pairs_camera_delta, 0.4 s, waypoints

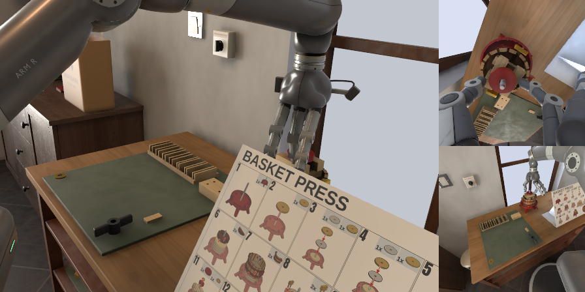R 171 9 843, -3 93 37, -43 32 -84, 68, tips 0 -66 176, 30 125 156, 0 25 178, -30 126 156. Base. Camera 1316, 3 -93 -38

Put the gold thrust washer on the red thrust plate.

position x=+0 y=-5 z=-2 grip=-1 thumb thumb_x=+0 thumb_y=+1 thumb_z=+0 index index_x=+0 index_y=+1 index_z=-1 middle middle_x=+0 middle_y=+0 middle_z=+0 ring ring_x=+0 ring_y=+0 ring_z=+0 | base forward=+0 left=+0 turn_left=+0.0
